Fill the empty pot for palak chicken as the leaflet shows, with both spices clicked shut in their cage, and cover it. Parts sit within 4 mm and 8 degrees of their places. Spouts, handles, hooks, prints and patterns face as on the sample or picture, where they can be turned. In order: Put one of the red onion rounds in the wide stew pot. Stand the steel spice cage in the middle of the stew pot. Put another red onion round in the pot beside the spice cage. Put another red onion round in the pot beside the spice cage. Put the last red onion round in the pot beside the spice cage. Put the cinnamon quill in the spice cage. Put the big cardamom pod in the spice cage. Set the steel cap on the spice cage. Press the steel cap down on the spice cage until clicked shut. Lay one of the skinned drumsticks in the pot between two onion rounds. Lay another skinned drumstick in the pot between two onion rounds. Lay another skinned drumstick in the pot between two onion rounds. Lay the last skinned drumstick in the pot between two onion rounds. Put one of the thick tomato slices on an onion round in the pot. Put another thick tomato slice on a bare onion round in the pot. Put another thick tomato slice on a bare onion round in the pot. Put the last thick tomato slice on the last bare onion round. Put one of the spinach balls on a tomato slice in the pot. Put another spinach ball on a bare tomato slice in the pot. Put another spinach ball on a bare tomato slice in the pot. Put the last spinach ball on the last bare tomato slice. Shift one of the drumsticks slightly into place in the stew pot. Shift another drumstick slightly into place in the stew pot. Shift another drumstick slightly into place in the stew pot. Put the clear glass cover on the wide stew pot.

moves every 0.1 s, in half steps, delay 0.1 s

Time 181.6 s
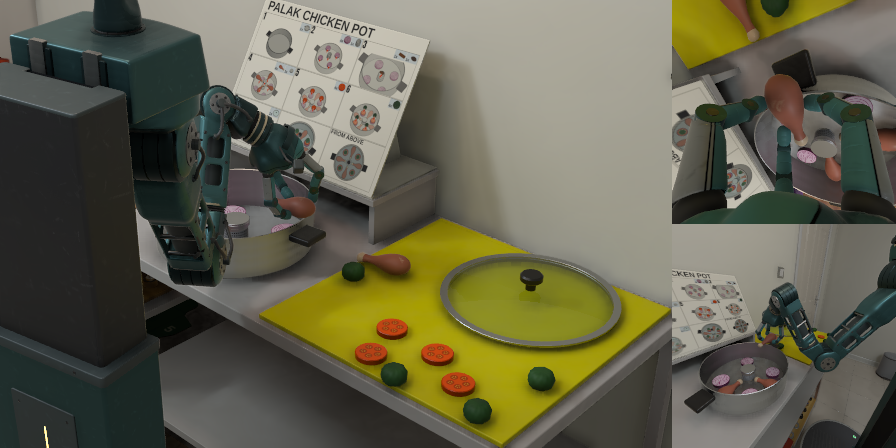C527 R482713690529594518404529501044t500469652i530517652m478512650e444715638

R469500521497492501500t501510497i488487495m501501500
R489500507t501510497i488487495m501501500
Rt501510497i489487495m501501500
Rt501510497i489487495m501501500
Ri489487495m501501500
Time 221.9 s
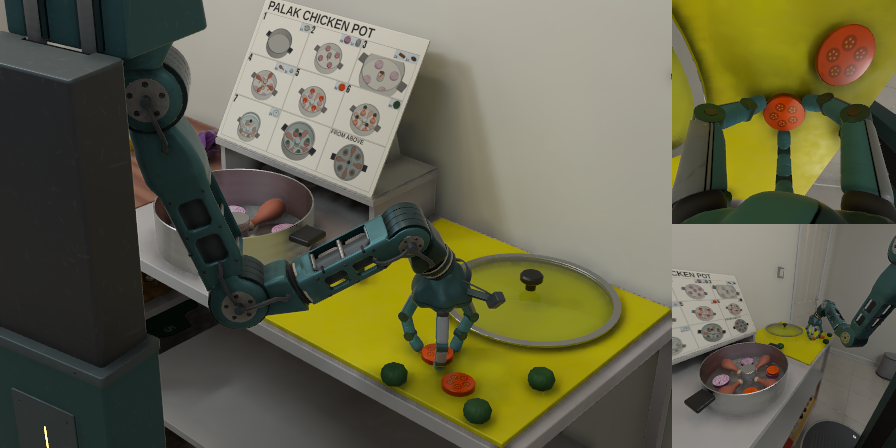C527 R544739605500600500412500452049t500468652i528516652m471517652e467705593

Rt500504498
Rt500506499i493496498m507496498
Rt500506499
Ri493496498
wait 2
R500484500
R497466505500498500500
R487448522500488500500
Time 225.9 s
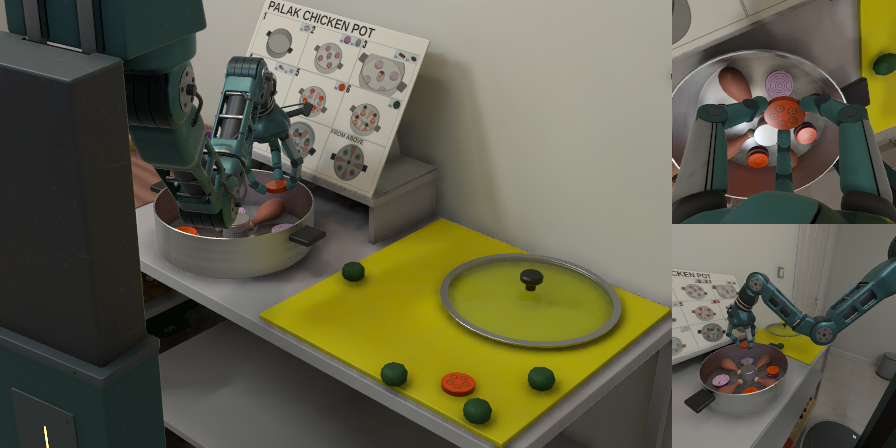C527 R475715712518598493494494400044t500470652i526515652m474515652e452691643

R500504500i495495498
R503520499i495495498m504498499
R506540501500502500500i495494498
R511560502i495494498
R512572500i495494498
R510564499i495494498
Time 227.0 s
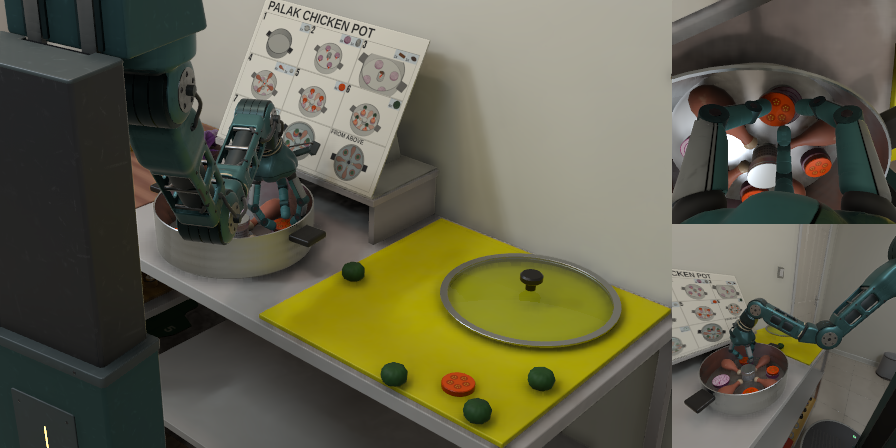C527 R479735712518598493493494400033t500475650i520512650m478513651e452695637

Rt500488502i512507502m490506501
Rt500488502i510506502m490505502
Rt500490501
hold
Rt500499500
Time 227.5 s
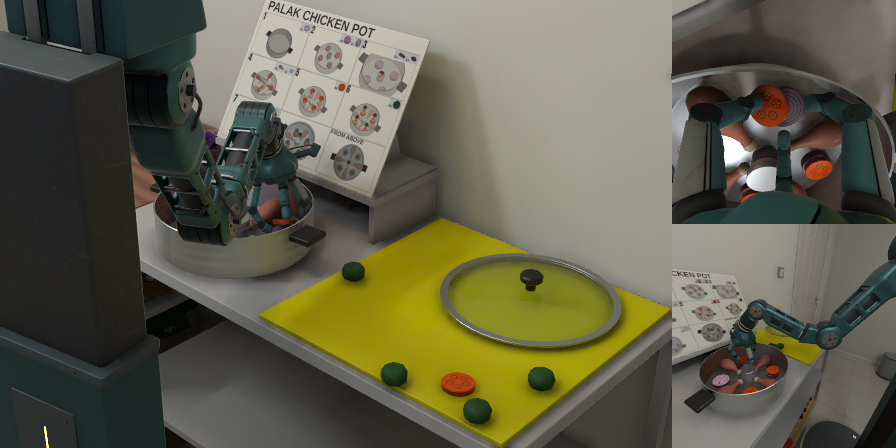C527 R479736712518598493493494400056t500462652i531518652m469518653e451695637

Rt500502500
hold
Rt500502500
hold
hold
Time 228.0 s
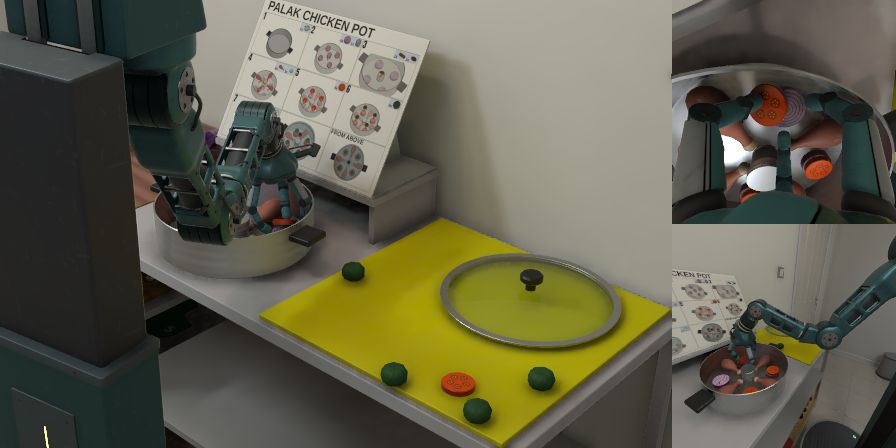C527 R479736712518598493493494400057t500463652i532518653m468518653e451695637

hold
R501496498
R501494498
R499494497
R499492497
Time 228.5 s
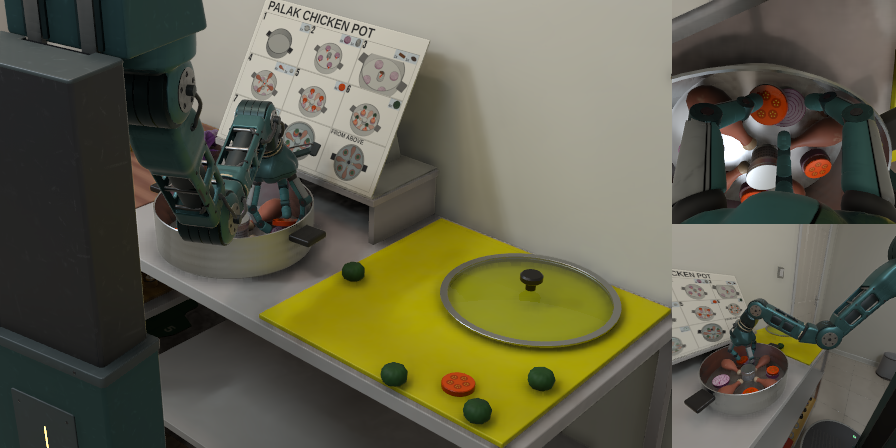C527 R479735712518598493493494400057t500463652i532518653m468518653e452695637

R498490499
R498488499
R498488499
R497490501
R499492502
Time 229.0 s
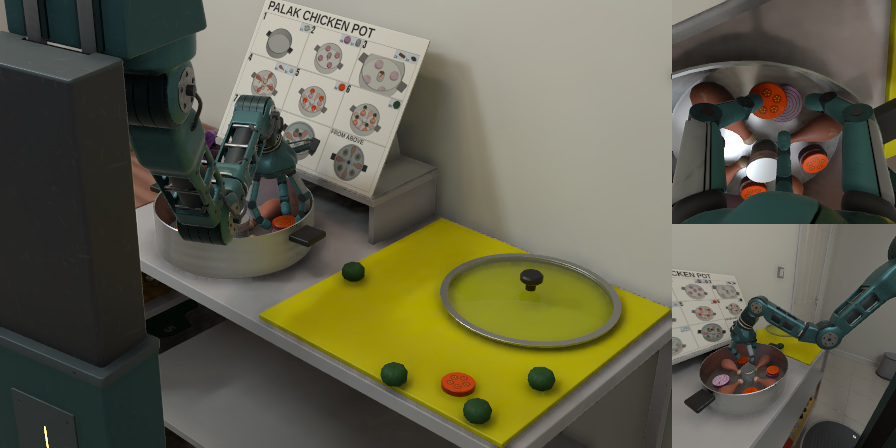C527 R478732711518598493493494400057t500463652i532518653m468518653e451695637

hold
hold
hold
hold
R498502511
R499506521
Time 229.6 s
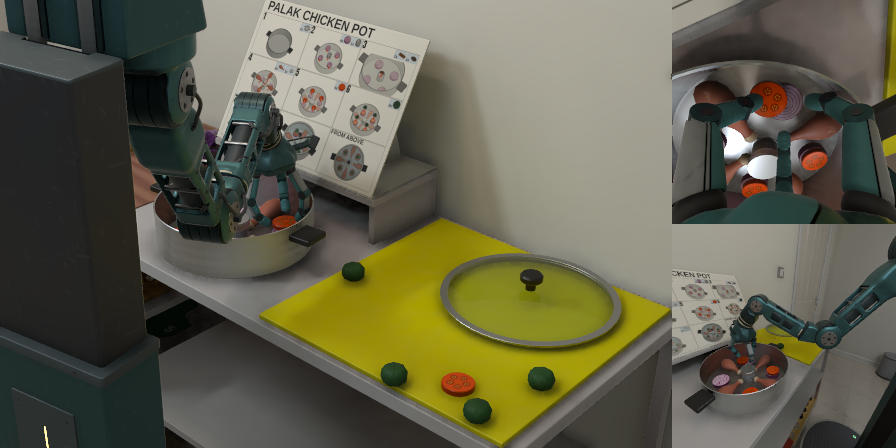C527 R478731712518598493493494400057t500463652i532518653m468518653e452695637

R499508525501500498500
R501510522
R502514513503502499500
R501518503503502499500
R499518497
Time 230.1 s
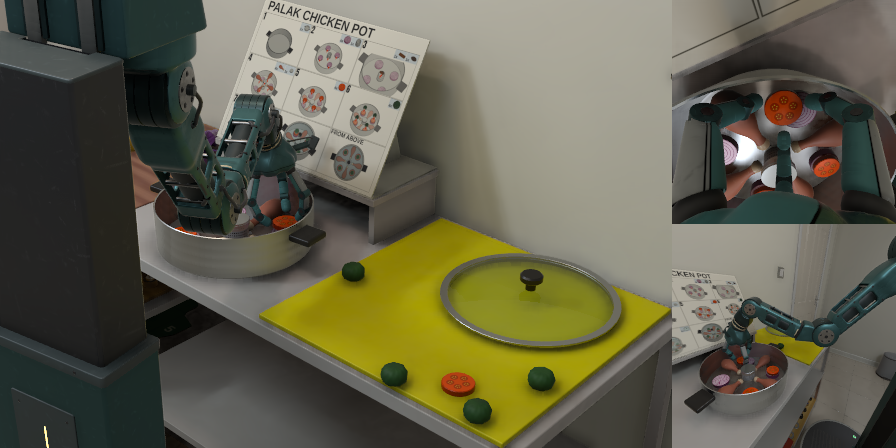C527 R478734717518598494492495400057t500463652i532518653m468518653e452693641

R500512493501500498500
R499506490
R499502490501500498500
R500502488
R500500488
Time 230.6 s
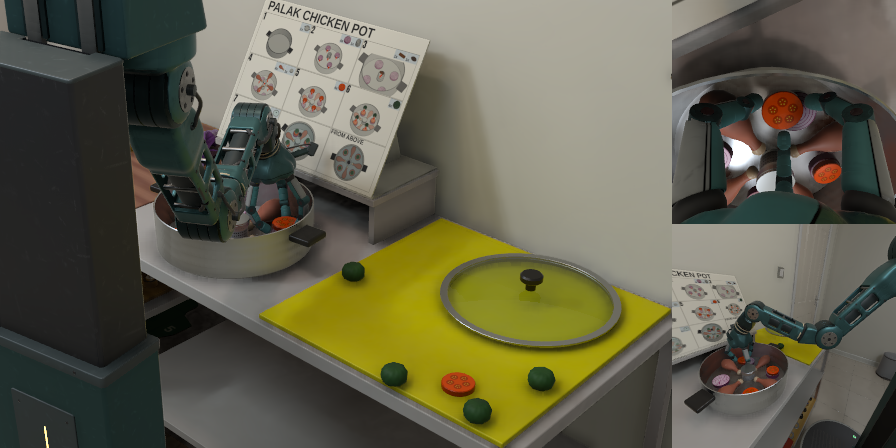C527 R478737715520598495492496400057t500463652i532518653m468518653e451695638

R500498488
R500500488500502500500
R500502488
R499500490
hold
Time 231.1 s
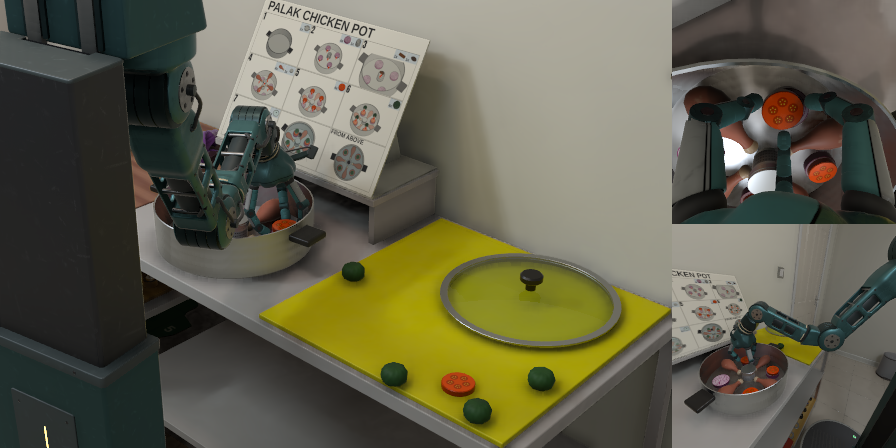C527 R478737711520598495491496400057t500463652i532518653m468518653e450696635

hold
R501500503
hold
hold
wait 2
R499498497497500501500
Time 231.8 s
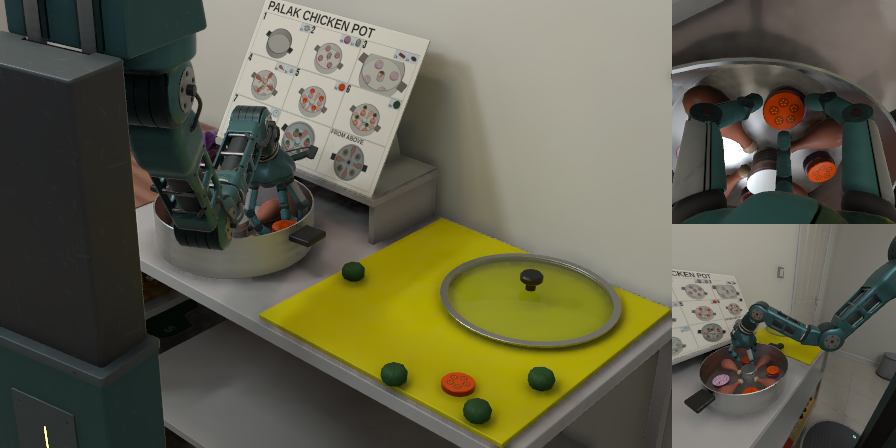C527 R478737711520598494491496400057t500463652i532518653m468518653e450697635

R497496493493500503500
R497496493490502505500
R497498493490502505500
R498496496
R499492502
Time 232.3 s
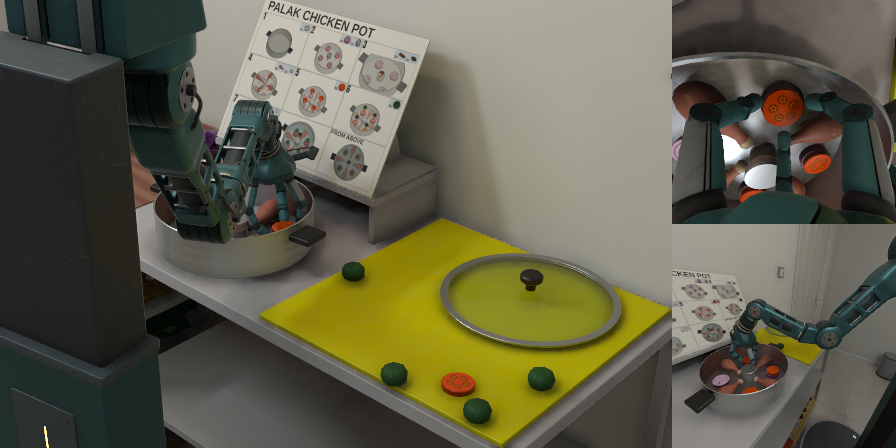C527 R477736710516598488491489401057t500463652i532518653m468518653e451695637

R496480502
R494470499500498500500
R490466497500492500500
R489470495501486498500t500498500i503501500m498501500
R490476497501474498500t500497500m497502500
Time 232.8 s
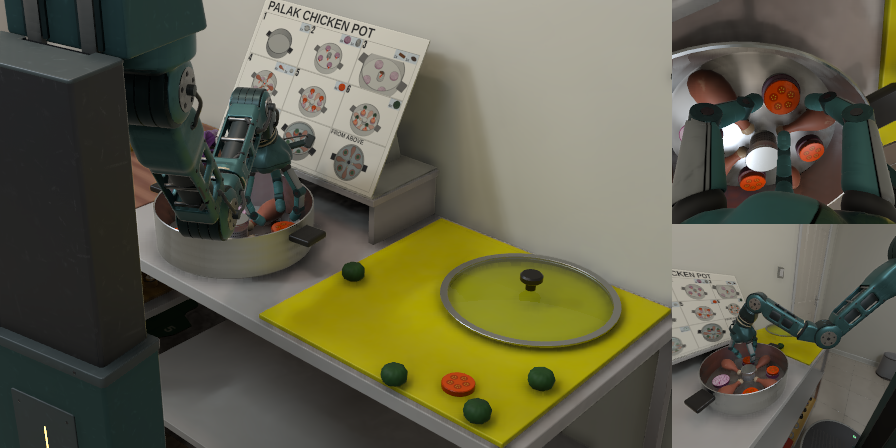C527 R476730710517598488493489401057t500463652i532518653m468518653e451694638

R493482496503460499500
R498486496505448499500
R498490496505440499500
R499494497507434497500
R502496497507430497500
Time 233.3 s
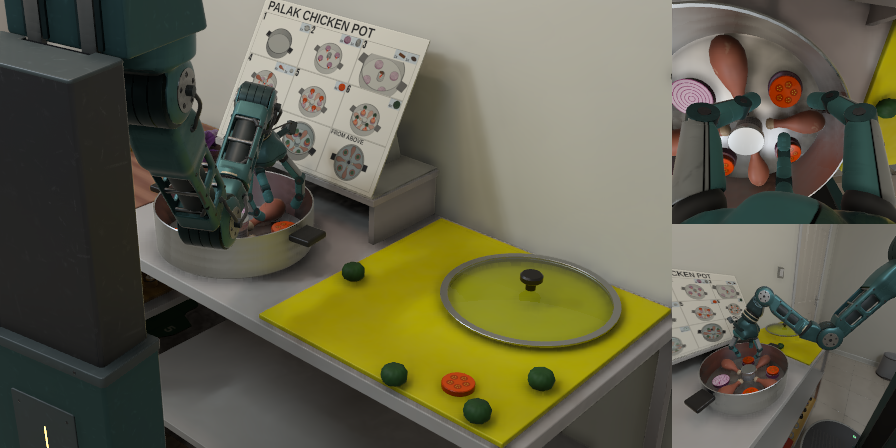C527 R474725709521598502539493408063t500460652i534520653m465520653e452696635

R504496498507430497500
R505500499505430499500
R508504498505432499500
R510504499507434497500
R509508501505444499500
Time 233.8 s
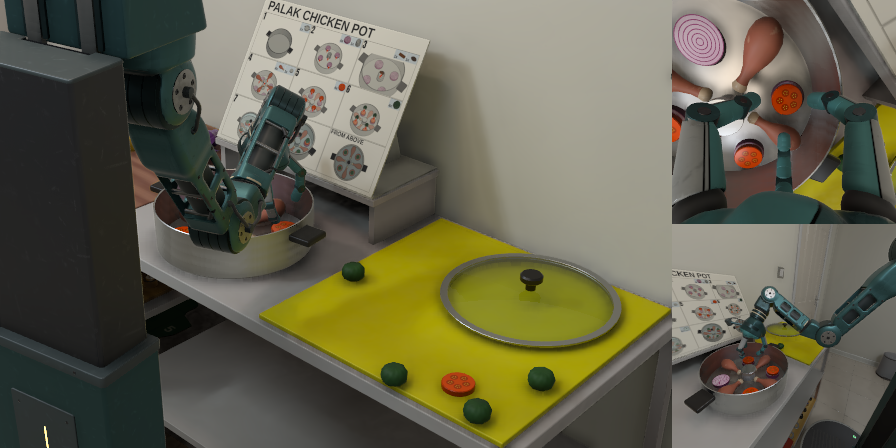C527 R475725709516596521587496452063t500460652i534520653m465520653e457696633

R511512502503454499500
R513520501501468498500
R513526501503482499500
R512530500501492498500
R507532500
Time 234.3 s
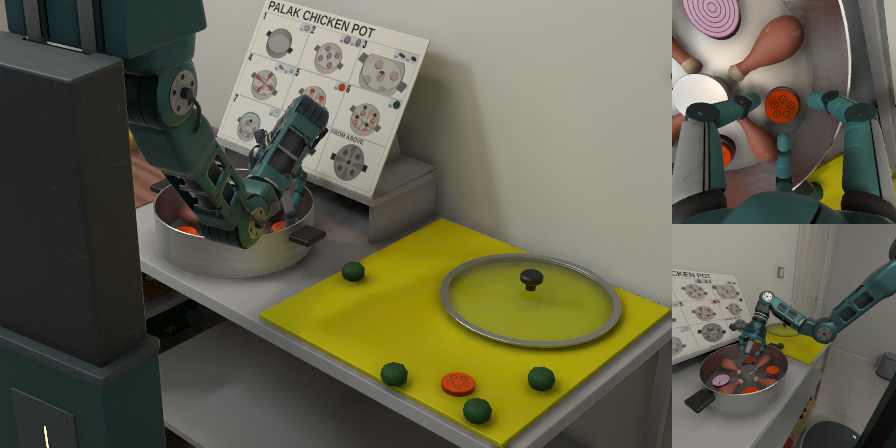C527 R478729709509595528598496481063t500460652i534520653m465520653e462695634

R502530501500500500500
R500526500
R500518500
R500512500
R500504504
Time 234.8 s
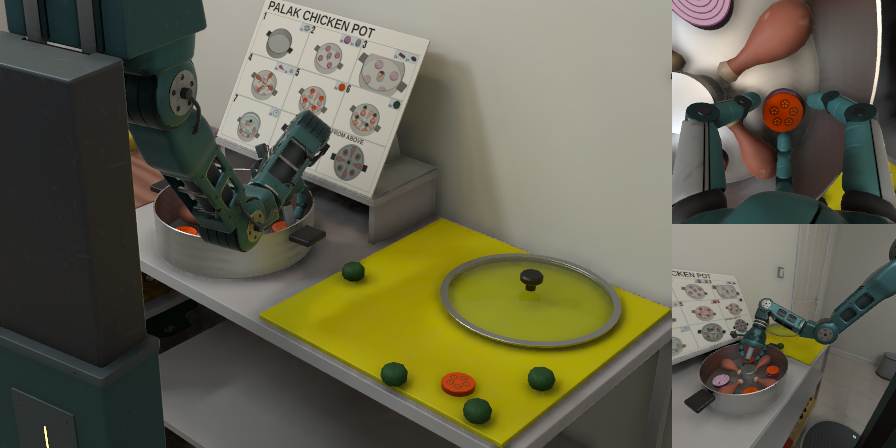C527 R479737709509595529598496483063t500460652i534520653m465520653e461695633

R498500508
R497500510
R498500508
hold
hold
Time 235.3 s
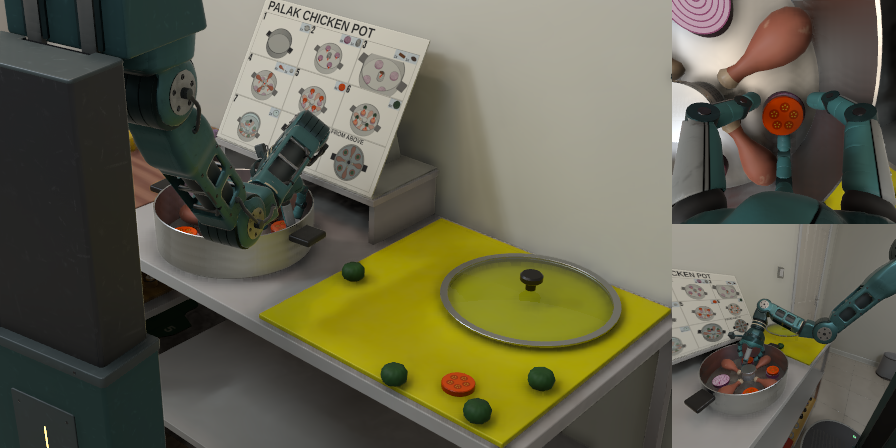C527 R478737711509595529598496483063t500460652i534520653m465520653e461695634

hold
R499498497
hold
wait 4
R501496494491502495500
R501492487486502489500
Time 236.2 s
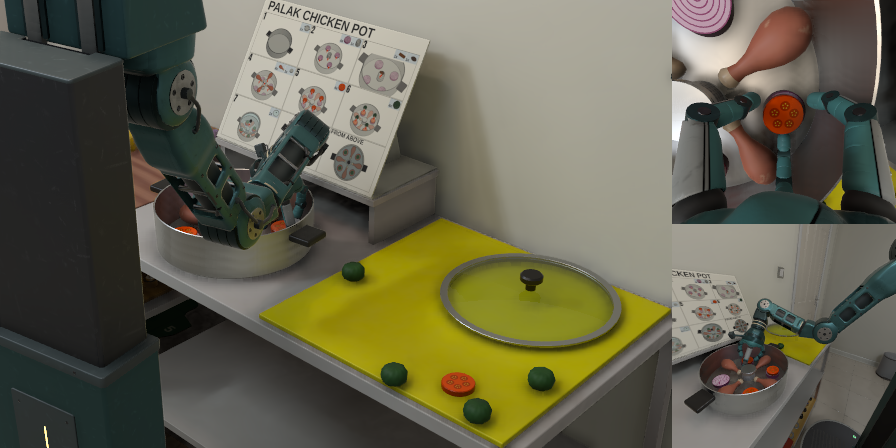C527 R478737711509595529598496483063t500460652i534520653m465520653e461695634

R501492487482502487500
R501494487481502489500
R503496490488502493500
R507500497
R506500501
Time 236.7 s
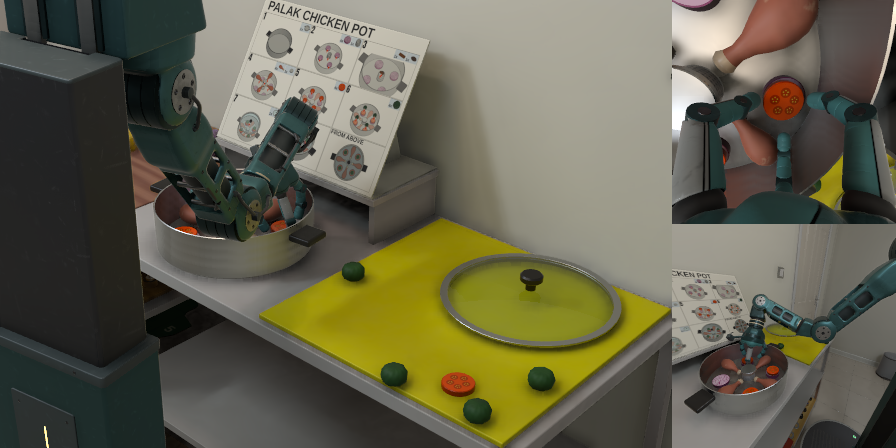C527 R479735707519597515597484482063t500460652i534520653m465520653e460693637

R506500501
hold
hold
R498498499
hold
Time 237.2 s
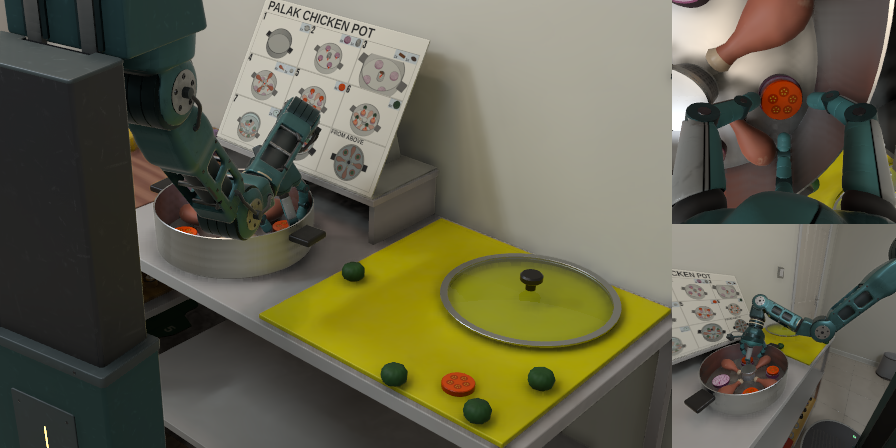C527 R480735708519597515597484482063t500460652i534520653m465520653e460693637

hold
R498500499
hold
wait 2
R499484502503500499500
R498464499505500499500
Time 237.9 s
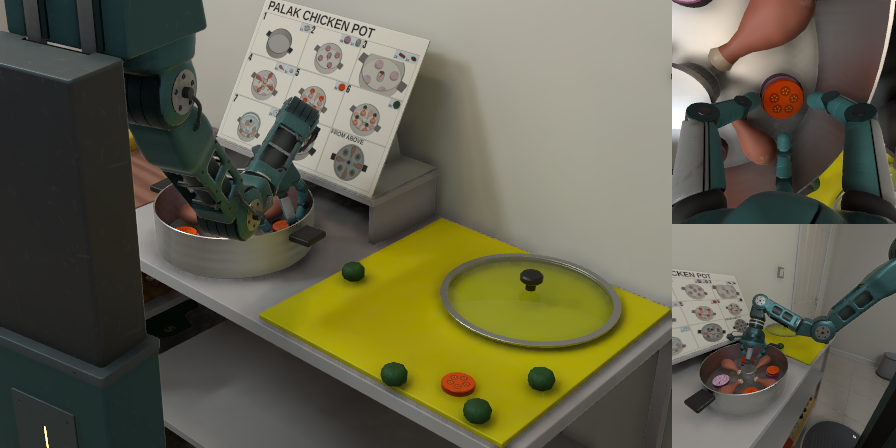C527 R480735707519597515597484482063t500460652i534520653m465520653e460693637

R497440489519502495500
R501424475533506492500m501500500
R517426452536512491500
R533440431530518497500
R544464417521524501500
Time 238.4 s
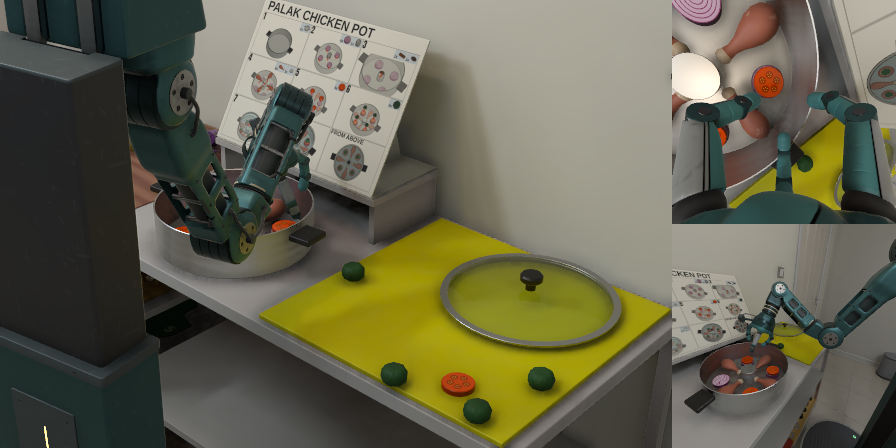C527 R482717700526590536595484472063t500460652i534520653m466520653e459699628

R551486412511528505500
R555498409508528507500
R553500408506530506500
R553500408506532506500
R552500410505532508500
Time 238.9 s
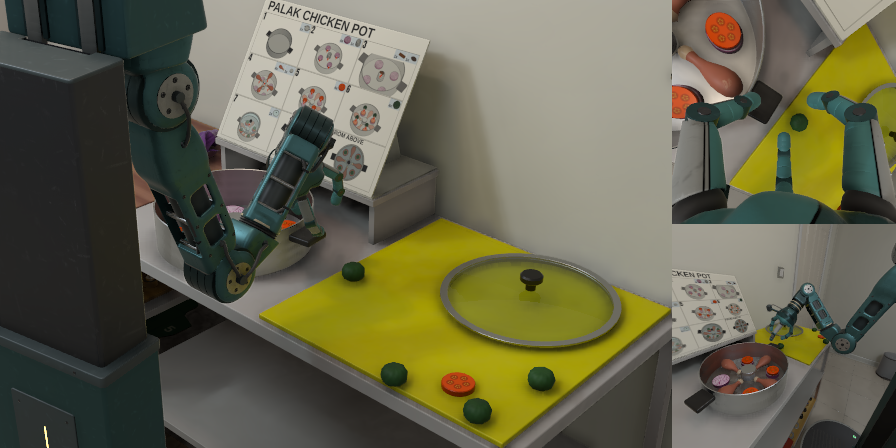C527 R496714676531587538584493447063t500460652i534520653m466520653e458705611

R554500411503534507500
R554502411503536507500
R552502410502538508500
R554500411502540508500
R554500411502540508500
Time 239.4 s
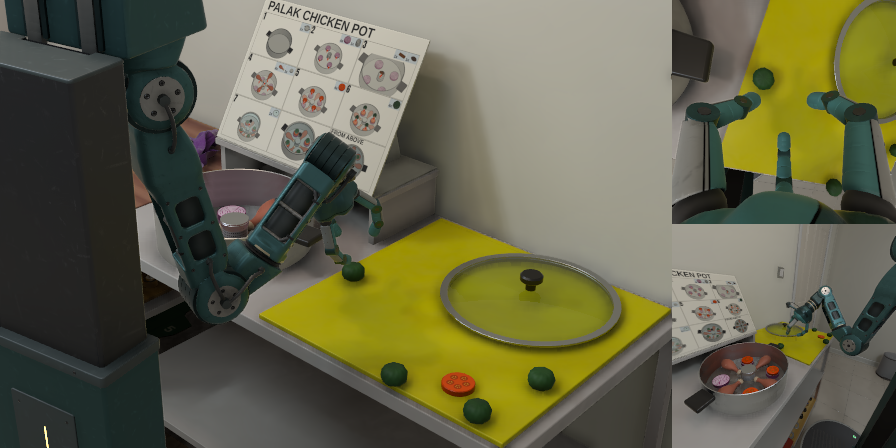C527 R511714650536588530562502421063t500460652i534520653m466520653e457707599

R554500411500540507500
R554498411499540509500
R554500411499540509500
R554500411499540509500
R554500411499538509500
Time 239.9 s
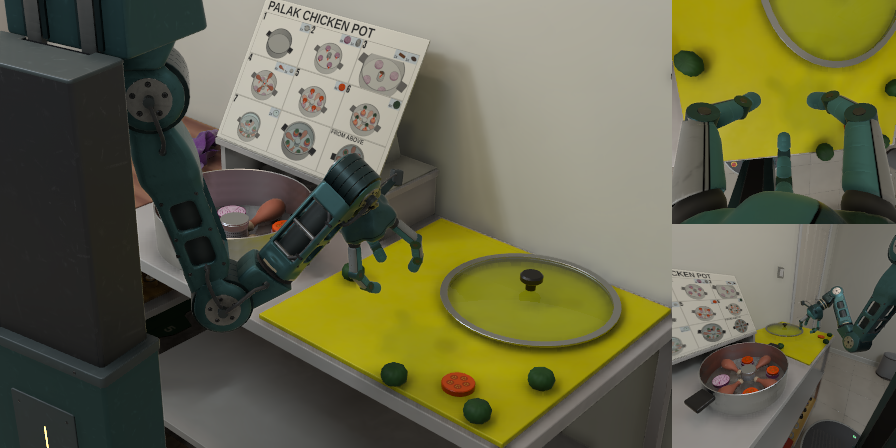C527 R526714625537591517528507404063t500460652i534520653m466520653e460707594

R554502411498538511500
R554504411498536511500
R554510411498534515500
R554518411496534521500
R553530417496532530500
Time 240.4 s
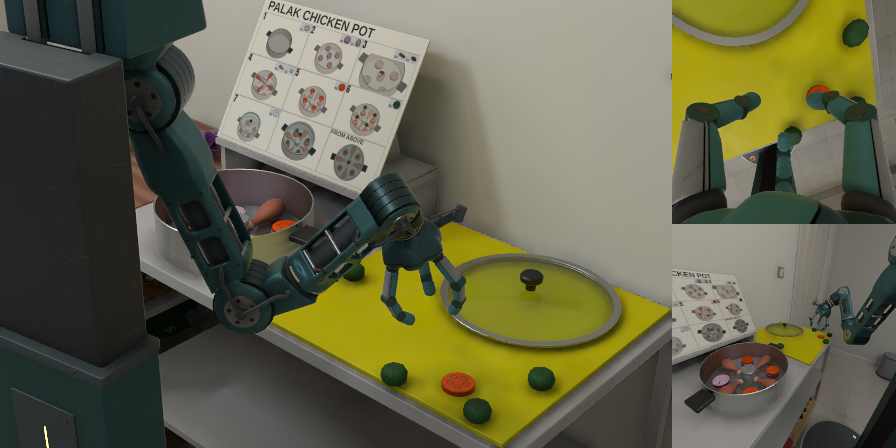C527 R541716600528596505493507401063t500460652i534520653m466520653e471704587

R548542429496528537500
R534542448498520534500
R520534470499512525500
R507520488
R501506498499500502500
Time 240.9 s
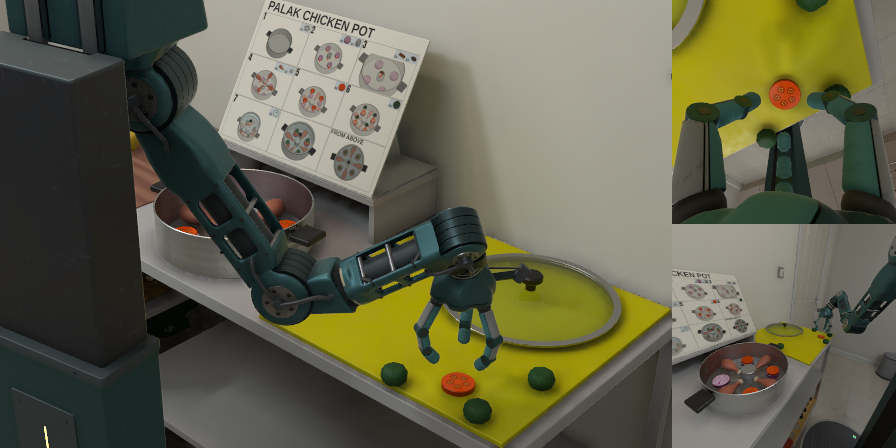C527 R550726585500600500472500404063t500460652i534520653m466520653e485696581

hold
R499498502500500500500
hold
hold
R500520500
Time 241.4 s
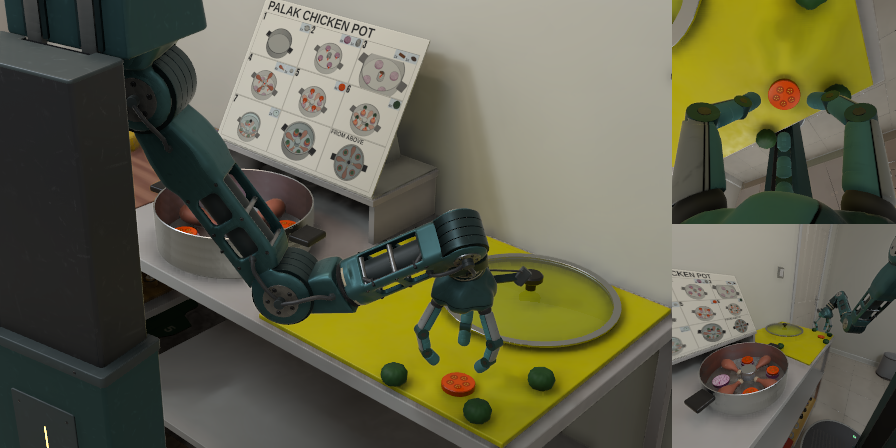C527 R550726585500600500472500404063t500460652i534520653m466520653e486695581

R500542500
R500548500
R500544500
R500534500
R500524500
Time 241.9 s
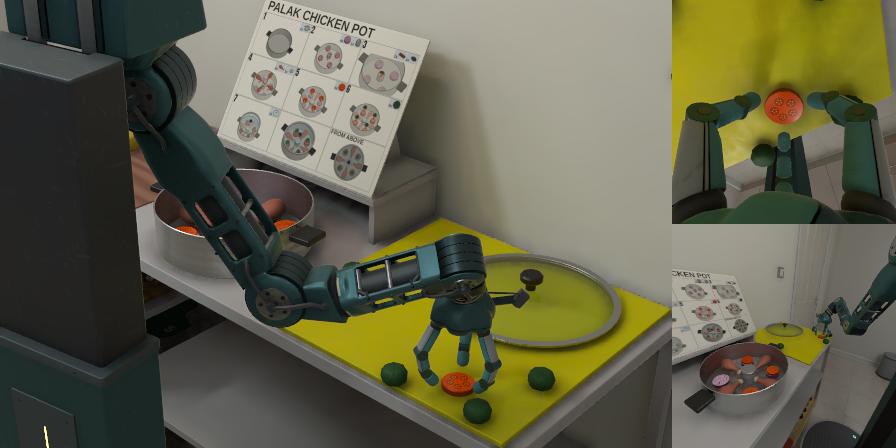C527 R550737585500600500472500404063t500460652i534520653m466520653e483697581

hold
R499502502
Rt500506500i495497500m505497500
Rt500511500i490494500m510494500
Rt500512500i490494500m510494500
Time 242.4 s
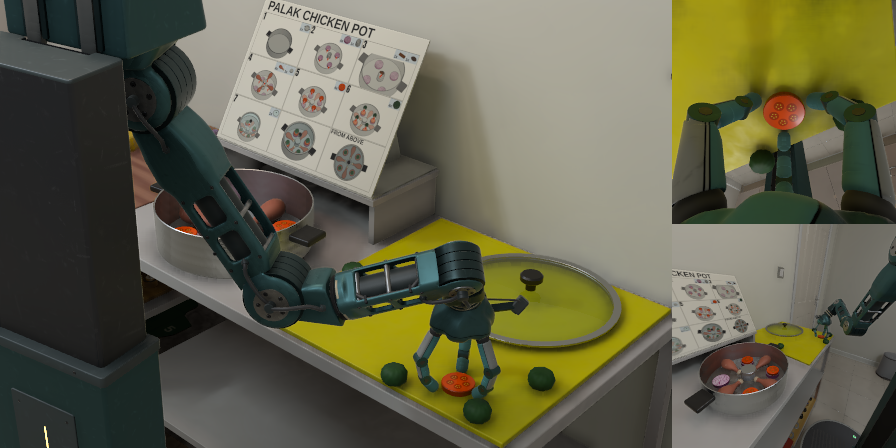C527 R550739585500600500472500404058t500463652i532519653m468519653e483697582

R500502500t500503499i495497499m505497499
Rt500504498i493496497m506497497
hold
Rm505497498
Ri495497498
hold
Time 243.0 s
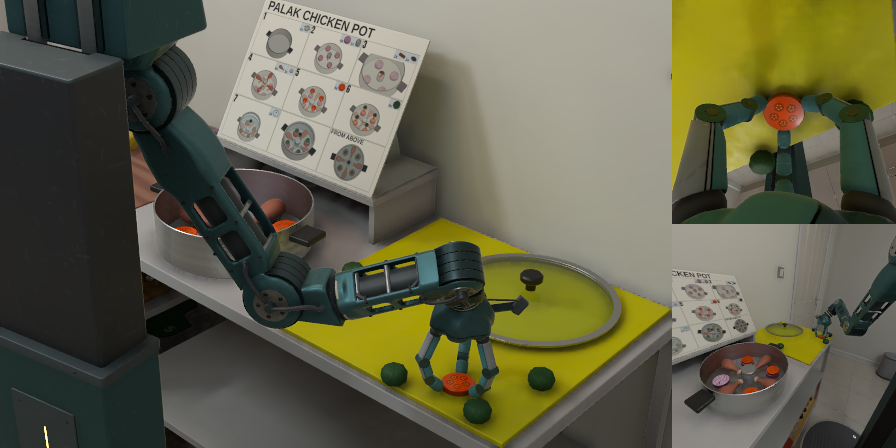C527 R550739585500600500472500404047t500468652i528516652m473516652e483697582

hold
R500484500
R497466505
R487450522499494497500
R471444543500488493500
R453454565501484487500
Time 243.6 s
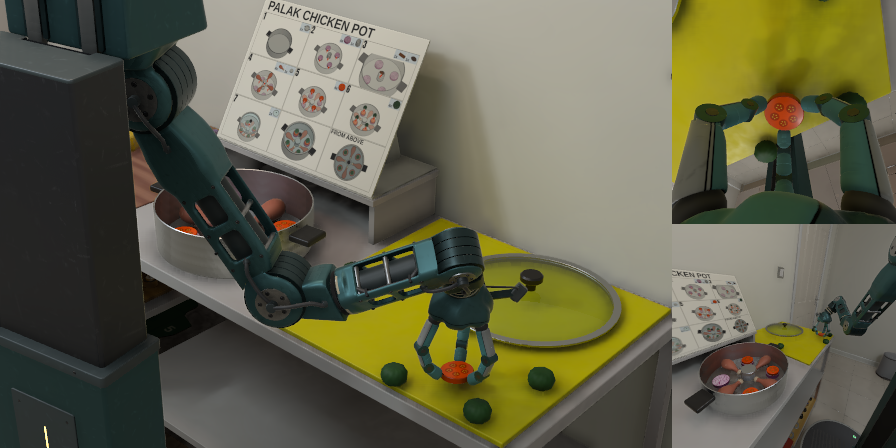C527 R549732587501600500474500403046t500469652i527516652m473516652e483697582

R442470580503478480500i496497499
R438482586504474482500i496497499
R440486587504474486500i496497499
R442488584505472489500i496497499
R442488584506470490500i496497499
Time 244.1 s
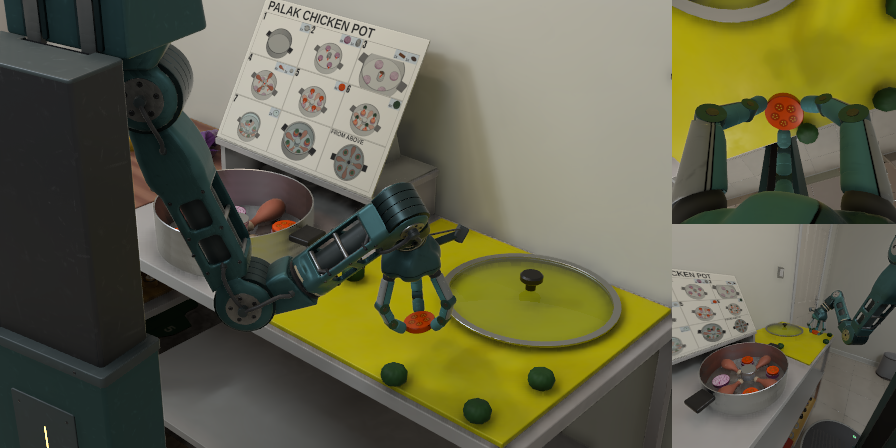C527 R534724608516599504495504400046t500469652i527516652m473516652e469704590

R441488586507470492500i496497499
R441488586506468494500i497497499
R441488586505468496500i497497499
R442488584504468498500i497497499
R442486584505466499500i497497499
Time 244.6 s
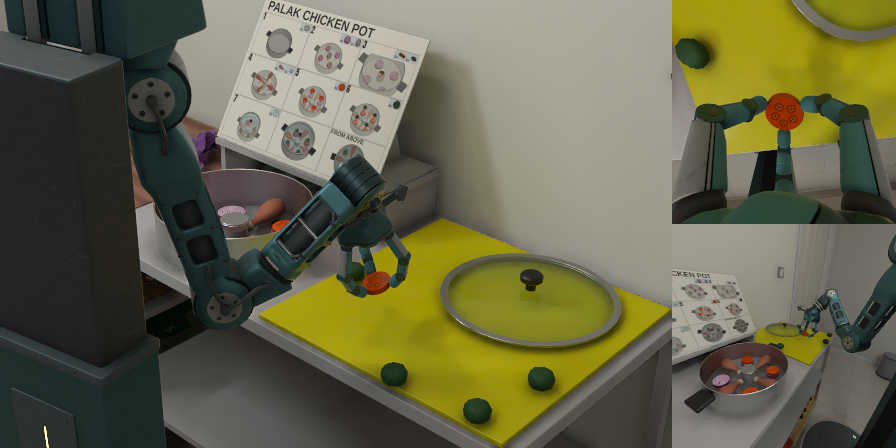C527 R518720632521597514524508403045t500469652i527515652m473515652e460707596

R442486584504466500500i497497499m504497499
R444488585503468499500i497496499m504497499
R443488587503468499500i497496499m504497499
R443490587502468501500i497496499m504497499
R443492587500468504500i497496499
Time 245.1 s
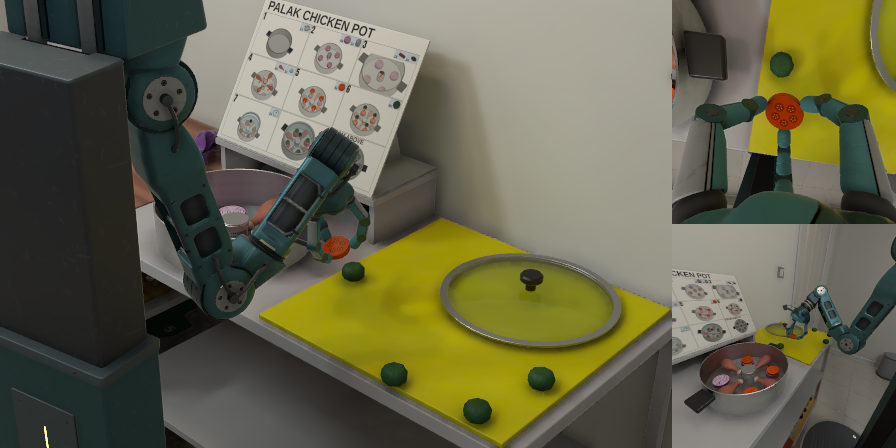C527 R501717656517596522553510416045t500469652i527515652m473515652e459706603

R443494587499470506500i497496499
R443496587497472505500i497496499m503497498
R443498587492474505500i497496499m503497498
R443498587490476505500i498496499m503497499
R442500589487476506500i498496499m503497499
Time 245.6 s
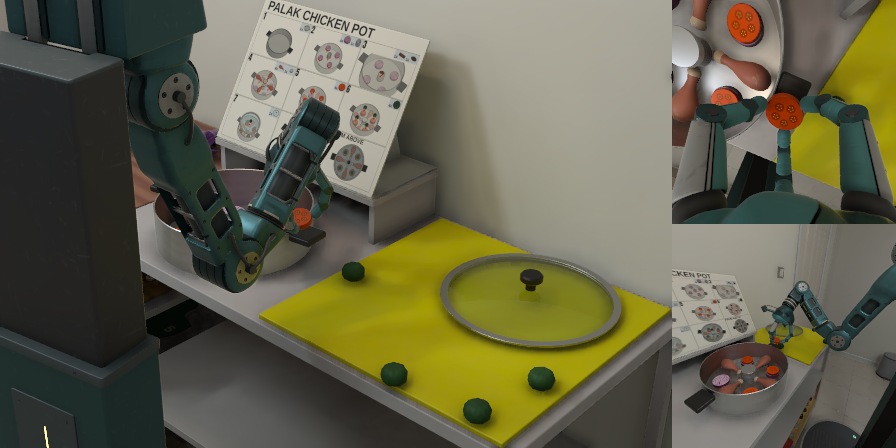C527 R485715680507598521574509434045t500469652i526515652m474515652e461702617

R442500589486478508500i498496499m503497499
R443498587487480506500i498496499m503497499
R443498587491480504500i498496499m503497499
R443498587496482500500i498496499m503497499
R443500587501484498500i498496499m503497499
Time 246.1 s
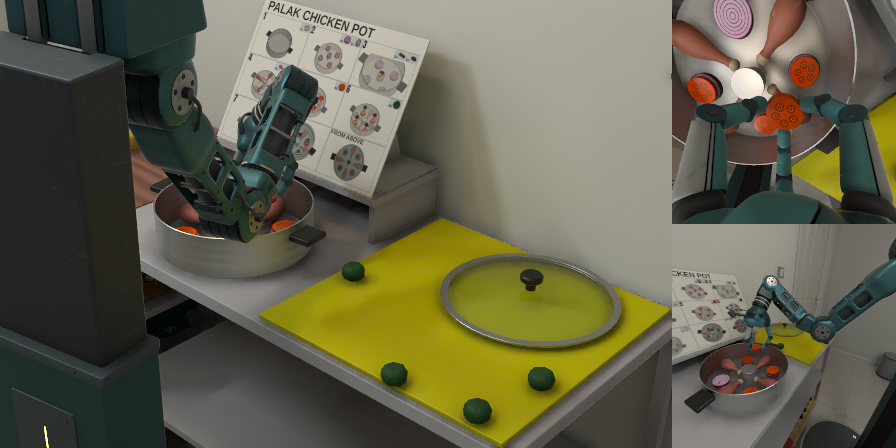C527 R468716704499600509586505450045t500469652i526515652m473515652e461692638

R442500584503484499500i498496499m503497499
R445498579503486499500i498496499m503497499
R459498564504490500500i498496499m503497499
R474500543504494500500i498496499m503497499
R488500521503496499500i498496499m503496499
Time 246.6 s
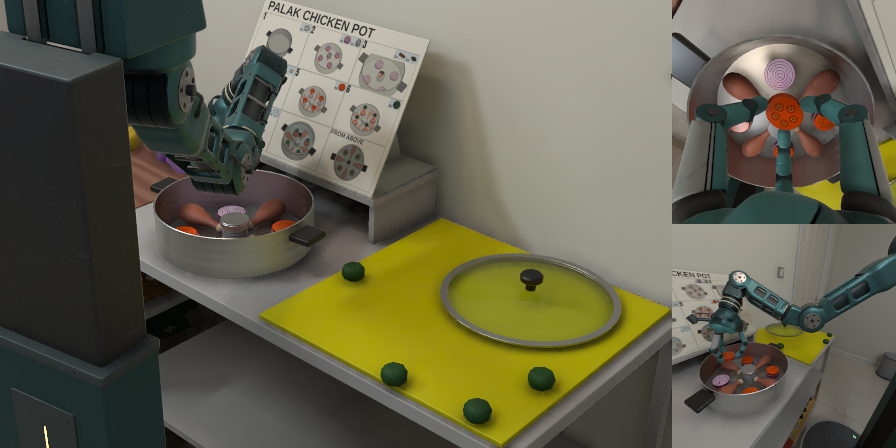C527 R453715726499600508592504462045t500469652i526515652m473515652e455680654

Rt500503499i498496499m503496499
Ri498496499m503496499
Ri498496499m503497499
Ri498496499m503497499
Ri498496499m503496499
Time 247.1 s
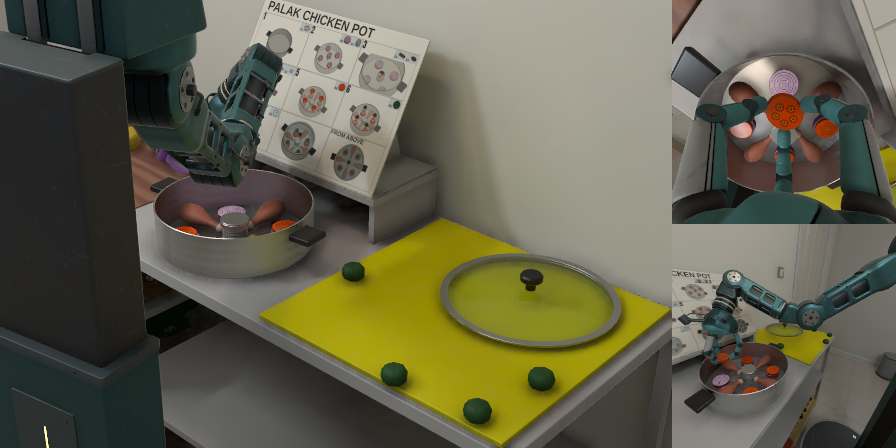C527 R452715729499600509593505463045t500470652i526515652m473515652e455678656

Ri498496499m503496499
Ri498496499m503496499
R500502500i498496499m503496499
R501518503i498496499m503496499
R499540506i498496499m503496499
R499560509i498496499m503496499
R498572511i498496499m503496499
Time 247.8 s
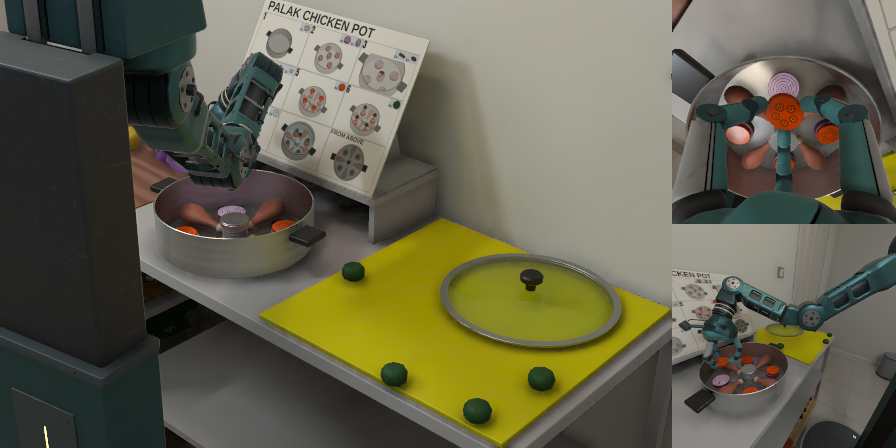C527 R452722730499600509593505463045t500470652i526515652m473515652e455679655

R498564511i498496499m503496499
R498546508i498496499m503496499
R499530506i498496499m503496499
R499520502t500502499i498497499m502497499
R500510500t500501500i499499500m501499500
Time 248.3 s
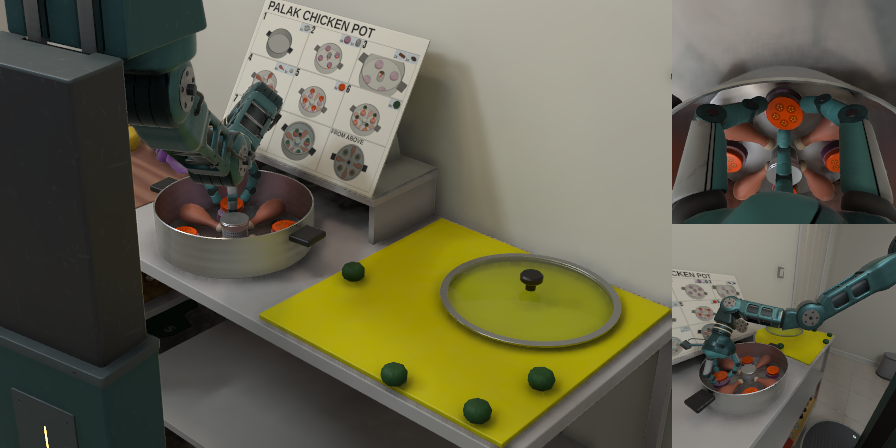C527 R451735732499600509593504463045t500470652i526515652m473515652e454678656

Rt500499500i501500500m499500500
Rt500498500i501501500m499501500
Rt500498500i502501500m498501500
Rt500497500i502501500m498501500
Rt500497500i503502500m497502500
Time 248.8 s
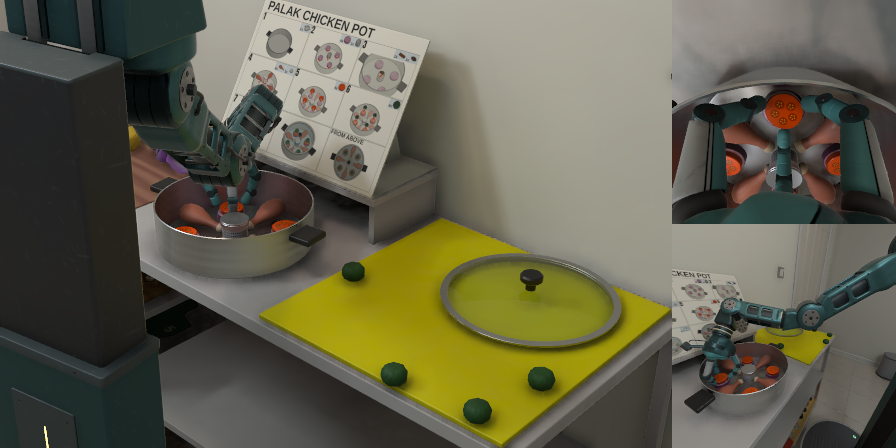C527 R451736732499600509593505463049t500467652i528516652m472516652e454678656

Rt500497500i503502500m497502500
hold
hold
hold
R501484498t500499500
R501464494
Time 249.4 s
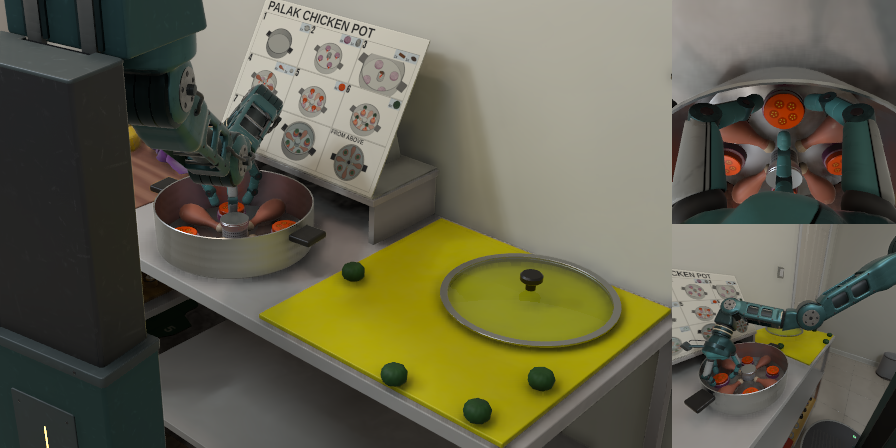C527 R451736732499600509593505463056t500464652i531518652m468518652e454678656

R510442483499504502500
R520430470497510501500t500501500i498499500m502499500
R539436451497516501500t500501500
R556454435496522502500t500505499i493496498m508496498
R567474428496528502500t500502500i499500500m501499500
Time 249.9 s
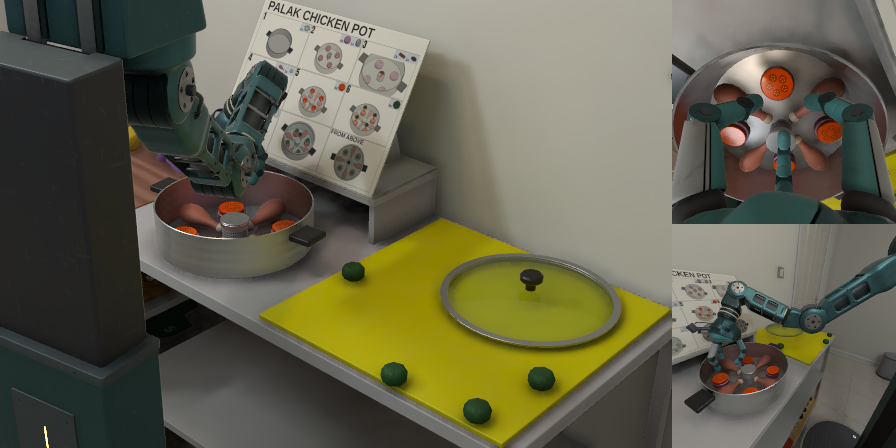C527 R456721725499600509590505457054t500464652i530517652m470518652e456682651

R573490425495530501500t500503500i495497499m505497499
R575498424495530501500t500499501i502501501m498501501
R573500425495532501500t500501500i498499500m502499500
R573500425495532501500t500499501i503502501m497502501
R573500425495532501500
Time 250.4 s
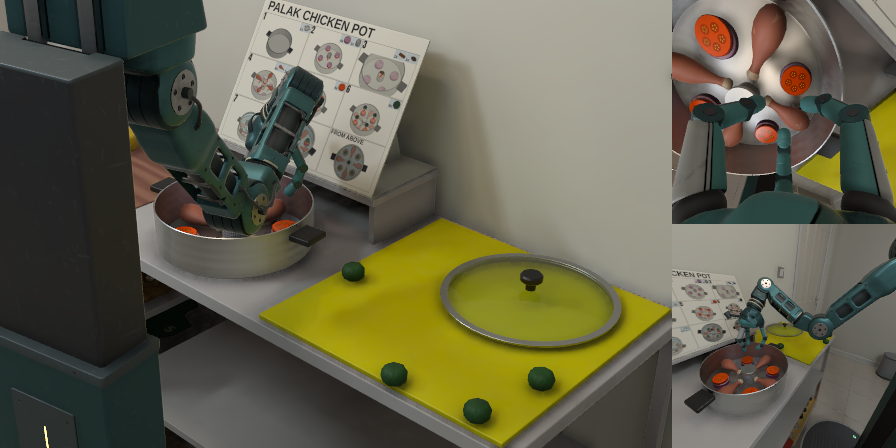C527 R476718705499600506574505433047t500466652i527516652m473516652e463692638

R572500424496534500500
R573500425496534500500
R573504425496534500500
R571510426496534500500
R570520428496534500500
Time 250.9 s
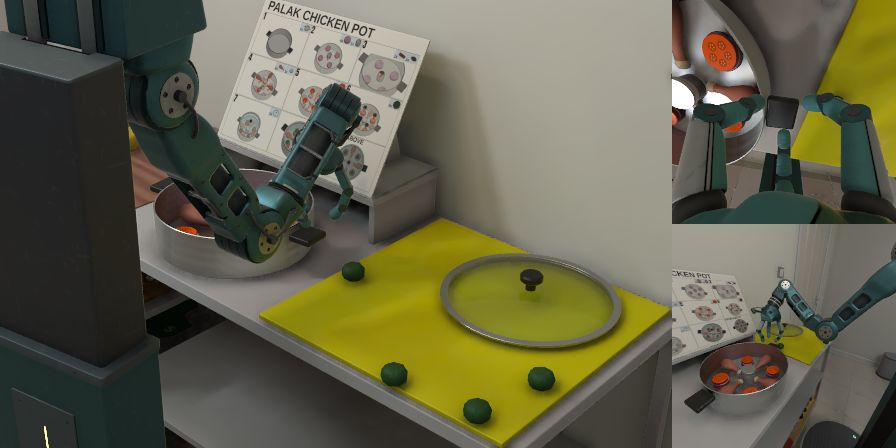C527 R496718684499600503549503413051t500466653i529517652m471517652e469697625

R567528433496534500500
R548528452498526499500
R528526470498516499500
R513516487
R504506498498502499500
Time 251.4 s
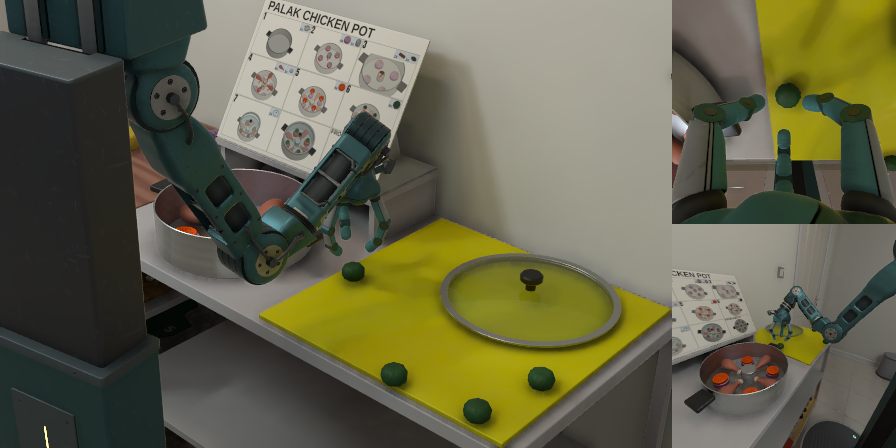C527 R511725668499600501525501403051t500466653i529517652m471517652e471700615

hold
hold
hold
R500518500500508500500
R500540500501516498500
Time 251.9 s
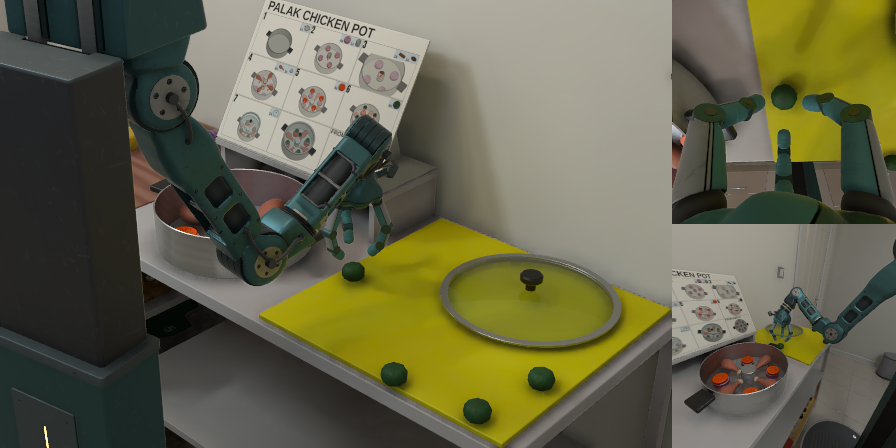C527 R511725668500600500524500403051t500466653i529517652m471517652e471700615

R499548502501512498500
R499544502500506500500
R500534500
R500522500
R500510500
